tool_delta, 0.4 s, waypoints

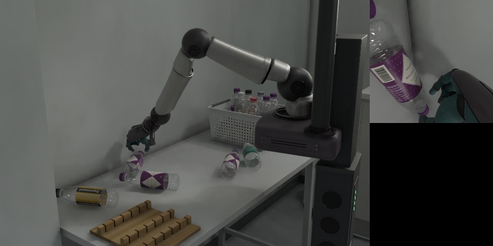R -203 624 1706, 6 82 57, -99 0 11, 27, tips 15 18 124, 15 76 125, 6 43 74, -10 40 66, -22 39 60. Base. Camera 1453, -1 29 96, 100 2 0

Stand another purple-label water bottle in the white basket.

R492512556501500501494t500504500i500497500m500500500r500500500l500501499 B500500500
